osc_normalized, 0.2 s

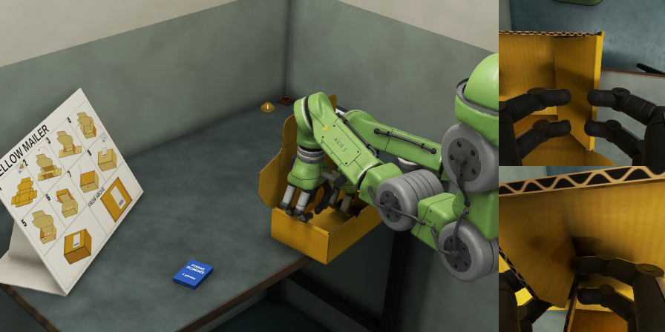R 551 -97 806, 11 -15 -98, -3 99 -15, 0, tips 18 -15 128, 18 1 122, -18 3 123, -18 -13 131. L 526 94 887, 0 1 -100, -10 100 1, 14, tips 19 12 125, 18 -18 126, -18 -19 126, -18 10 127. Base. Camera -430 1244 1876, 61 -62 -50, -70 -72 3

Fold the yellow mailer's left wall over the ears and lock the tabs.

[0.000, 0.000, 0.000, 0.000, 0.000, 0.000, 1.00, 0.000, 0.000, 0.000, 0.000, 0.000, 0.000, 0.000, 0.000, 0.000, 0.000, 0.000, 0.000, 0.005, -0.050, -0.053, 0.009, 0.000, 0.000, 0.69, 0.000, 0.024, 0.019, 0.000, 0.001, 0.022, 0.000, -0.004, 0.016, 0.000, 0.035, 0.016, 0.000, 0.000, 0.000]
